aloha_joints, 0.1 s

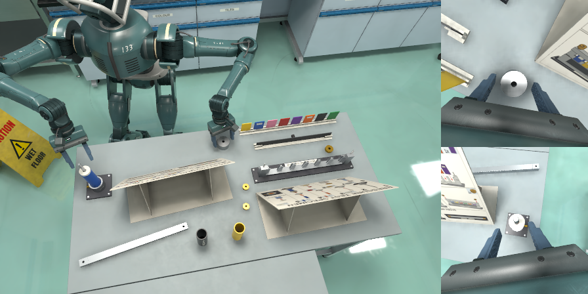R joints 108 30 -97 96 -93 69 36, 546 -59 203, 43 21 -88, 53 -84 6, 57. L joints 115 101 -122 125 -111 77 57, 343 456 43, 24 13 -96, 50 -87 1, 76. Torso joints 279. Base. Camera 996 430 1170, -48 1 -88, -3 100 3
[1.999, 1.770, -2.127, 2.173, -1.938, 1.346, 0.988, 0.69, 1.891, 0.525, -1.698, 1.683, -1.624, 1.199, 0.623, 0.52, 0.279, 0.000, 0.000, 0.000]

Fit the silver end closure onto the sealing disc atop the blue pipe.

[1.966, 1.754, -2.162, 2.159, -1.969, 1.290, 1.007, 0.69, 1.909, 0.546, -1.694, 1.772, -1.567, 1.262, 0.309, 0.52, 0.280, 0.000, 0.000, 0.000]
